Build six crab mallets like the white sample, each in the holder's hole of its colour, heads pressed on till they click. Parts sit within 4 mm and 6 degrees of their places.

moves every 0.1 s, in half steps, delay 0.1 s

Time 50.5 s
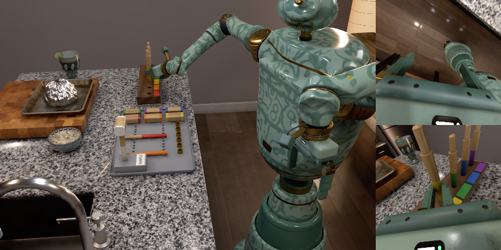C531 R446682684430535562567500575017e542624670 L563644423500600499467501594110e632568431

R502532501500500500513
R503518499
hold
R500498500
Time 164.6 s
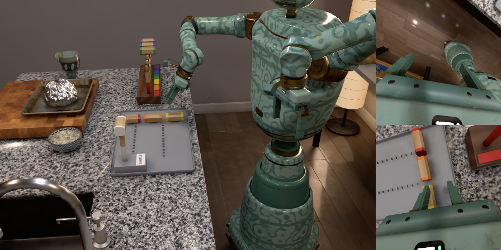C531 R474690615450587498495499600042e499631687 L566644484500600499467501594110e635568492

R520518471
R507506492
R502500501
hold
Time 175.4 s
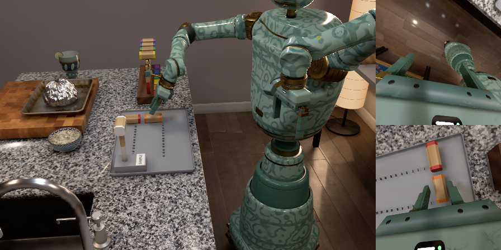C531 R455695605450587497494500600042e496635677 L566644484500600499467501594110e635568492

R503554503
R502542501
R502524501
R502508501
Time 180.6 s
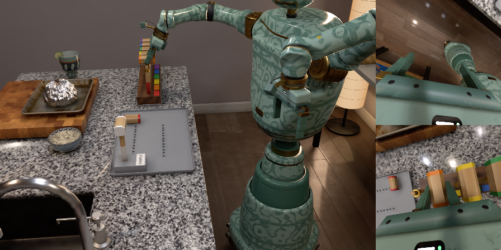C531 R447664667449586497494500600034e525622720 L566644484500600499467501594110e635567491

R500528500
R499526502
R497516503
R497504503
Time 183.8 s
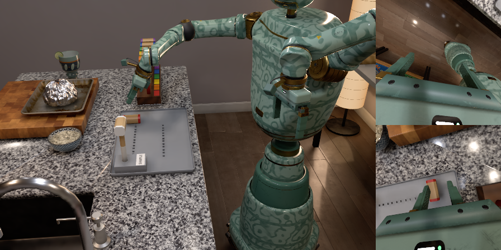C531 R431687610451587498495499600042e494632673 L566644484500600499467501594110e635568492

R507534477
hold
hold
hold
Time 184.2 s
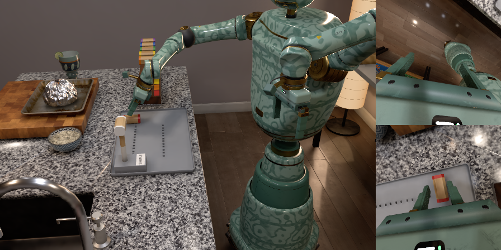C531 R432695604450587498494500600042e494636668 L566644484500600499467501594110e635568492

R501526503e501506498
R501552503
R501554503
R499542502
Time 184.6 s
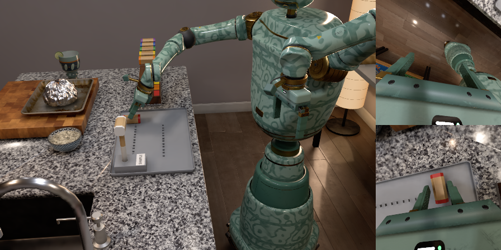C531 R432700604450587497494500600042e494638667 L566644484500600499467501594110e635568492

R502524501
hold
hold
R499498502500500500460
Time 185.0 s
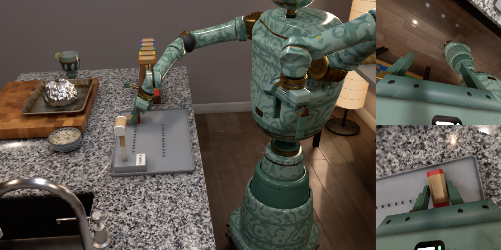C531 R433706604450587497494500600042e495641666 L566644484500600499467501594110e635568492

R499498502500500500460
R500498500500500500490
R500498500500500500490
R502494501500500500490
R502470501
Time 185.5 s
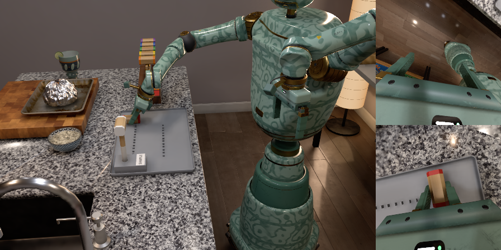C531 R432706604450587497494500600034e495641666 L566644484500600499467501594110e635568492

R501444503
R505426515
R514420531
R519418546
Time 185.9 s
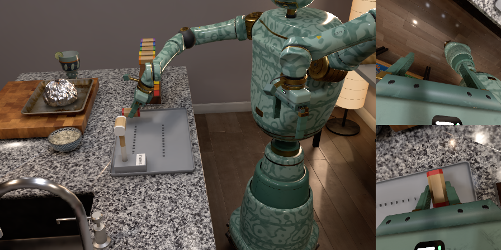C531 R433696606450587497494500600034e494636670 L566644484500600499467501594110e635568492

R523420556e510452562
R526424561
R528426567
R529430569
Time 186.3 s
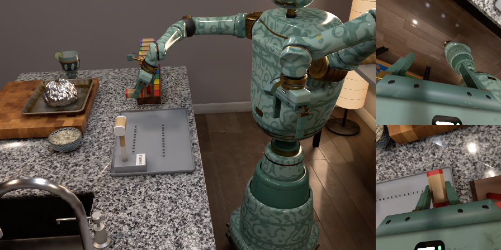C531 R437681615450586497494500600034e497627683 L566643484500600499467501594110e635567491

R528434571
R530438572
R533440575
R534442579
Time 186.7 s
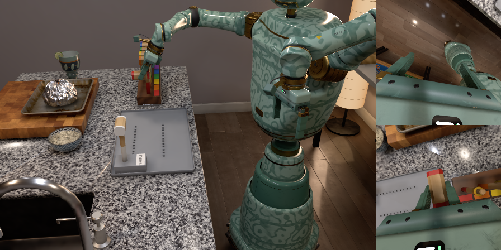C531 R444665632450587497494500600034e504621698 L566644484500600500467501594110e635568491

R532448579
R529460569
R524472554
R514484531
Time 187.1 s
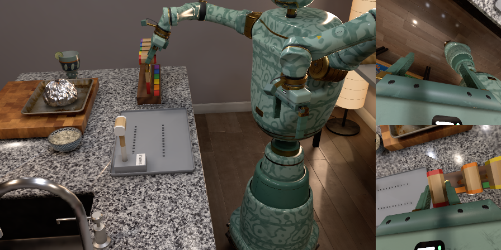C531 R451654648450587497494500600034e514618711 L566643484500600499467501594110e635568491

hold
hold
hold
R485516501
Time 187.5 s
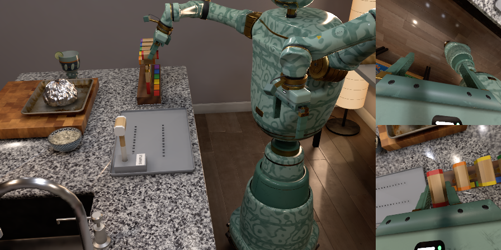C531 R453652651450587497494500600034e517617714 L566644484500600499467501594110e635568491

R474530501
R477534500
R486528499
R494526500
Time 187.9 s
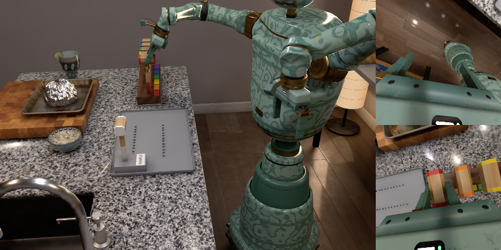C531 R449657652451587497494500600034e516619712 L566644484500600499467501594110e635567491

R500524500
R502514501
R502504501
hold
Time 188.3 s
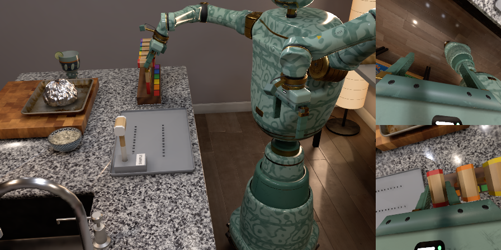C531 R448662651450587497494500600034e515621712 L566643484500600499467501594110e635567491

hold
R500516500
R500530500
R500532500
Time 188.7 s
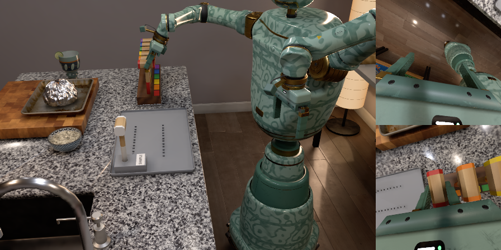C531 R448663651450586497494500600034e516621712 L566644484500600499467501594110e635567491

R501532503
R501528503
hold
R497516503
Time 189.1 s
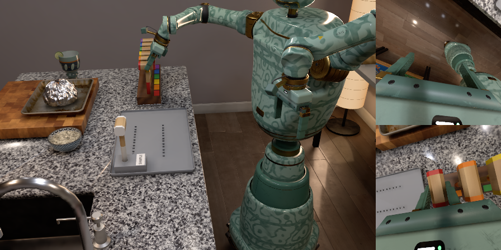C531 R448665651448586497494500600034e516622713 L567644484500600500467500594110e635567491

R497504503
R497494501
R499488502
R502486501
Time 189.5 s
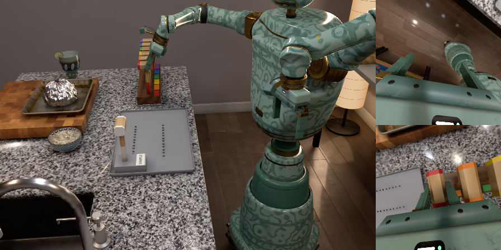C531 R448664651450587497494500600034e516622712 L566644484500600499467501594110e635568491

hold
hold
hold
R500506500
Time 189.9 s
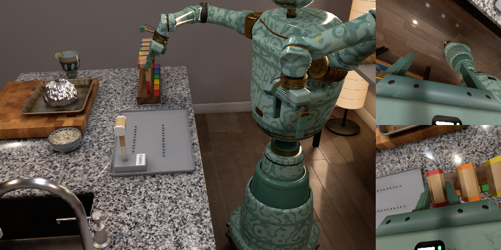C531 R448663651450587497494500600034e516621712 L566643484500600499467501594110e635567491

R500510500500500500510
R502508501500500500508
hold
hold
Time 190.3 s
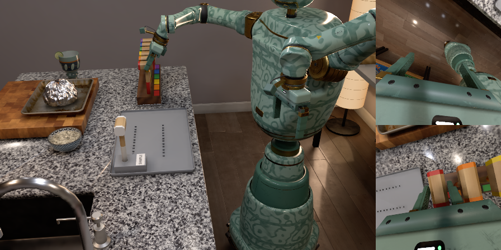C531 R448664651450587497494500600042e516622712 L566643484500600499467501594110e635567491

R502496501
R511474500
R523450500500500500528
R543438504
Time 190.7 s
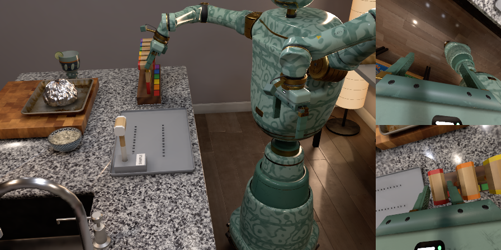C531 R449661651450587497494500600042e516621713 L566644484500600499467501594110e635567491

R564436506
R577440506
R580448505500500500500
R567458504
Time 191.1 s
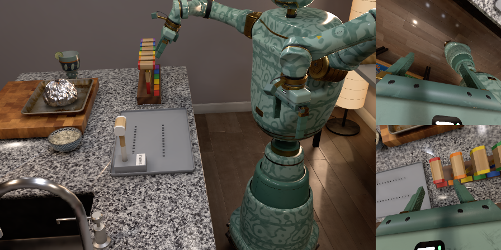C531 R461649652450587497494500600070e520617717 L566644484500600499467501594110e635567491

R552468503
R529484503
hold
hold
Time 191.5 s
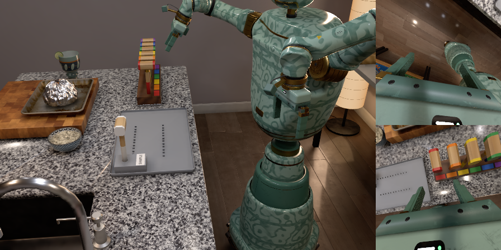C531 R473642653450586497494500600070e524615719 L566644484500600499467501594110e635567491

hold
hold
R502498501
hold
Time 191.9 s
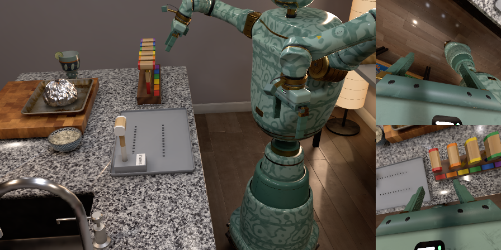C531 R473643653450587497494500600070e524615719 L566644484500600499467501594110e635567491

hold
hold
hold
hold
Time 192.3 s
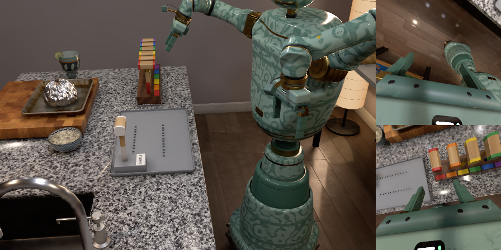C531 R473642653450587497494500600070e524615719 L566644484500600499467501594110e635567491

done
